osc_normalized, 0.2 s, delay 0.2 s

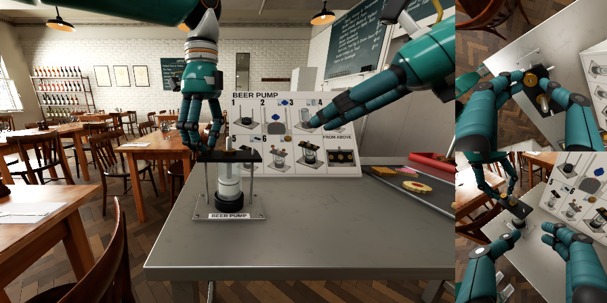R 461 -152 1058, 59 54 -60, 68 -73 0, 33, tips 0 -26 145, 12 24 146, -12 25 147. L 535 46 1001, -1 0 -100, 85 -53 -1, 26, tips 0 22 145, 12 -21 147, -12 -21 146. Base. Head 0 17. Camera 201 0 1085, 96 0 -29, 0 -100 0

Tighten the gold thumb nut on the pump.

[0.000, 0.000, 0.000, 0.000, 0.000, 0.000, 0.47, 0.000, 0.000, 0.000, 0.000, 0.000, 0.000, 0.000, 0.000, 0.000, 0.001, 0.004, -0.019, 0.015, -0.001, 0.716, 0.60, 0.000, -0.008, 0.000, 0.000, 0.015, -0.003, 0.000, 0.010, 0.000, 0.000, 0.000, 0.000, 0.000, 0.000]
